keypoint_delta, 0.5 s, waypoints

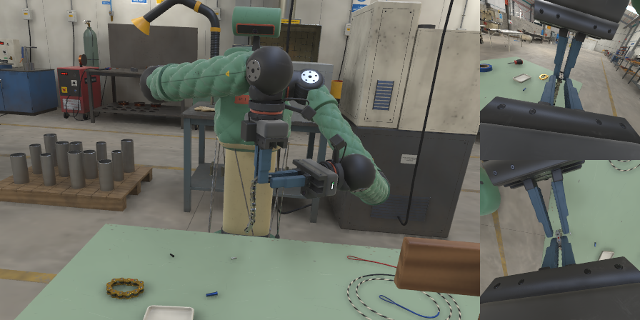R 56 241 645, 0 100 0, 34 0 -94, 8. L 82 252 654, -94 0 -35, -35 0 94, 18. Camera 409, 2 31 95, 100 -5 0

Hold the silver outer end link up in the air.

R500500500502499492497499507 L498500499
